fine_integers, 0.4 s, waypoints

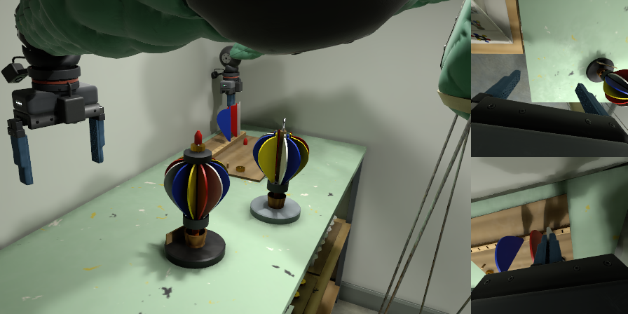R 1006 -373 127, -6 -2 -100, 25 -97 0, 3. L 579 621 291, 0 0 -100, 0 -100 0, 110. Base. Camera 14 948 547, 55 -76 -35, -80 -60 6
100582,-37287,12723,31037,3873,-1026,311,57920,62064,29116,31381,-63,-75,11000,0,0,0

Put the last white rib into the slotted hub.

100321,-37510,18876,30930,4789,-1091,10,57929,62071,29106,31389,-56,-70,11000,-2,-3,-2
